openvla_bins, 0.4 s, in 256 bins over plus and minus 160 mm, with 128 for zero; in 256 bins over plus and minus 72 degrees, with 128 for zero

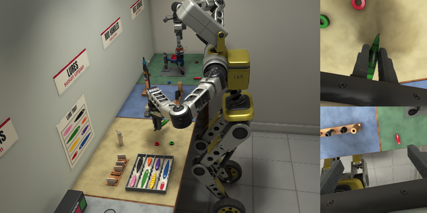R 124 -412 1929, 10 84 54, 15 -55 82, 110. L -13 108 1639, 10 84 54, -76 -28 58, 16. Base. Camera 1033, -10 -84 -54

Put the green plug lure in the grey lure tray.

128 128 128 128 128 128 255 112 164 62 126 116 120 25 128 128 128
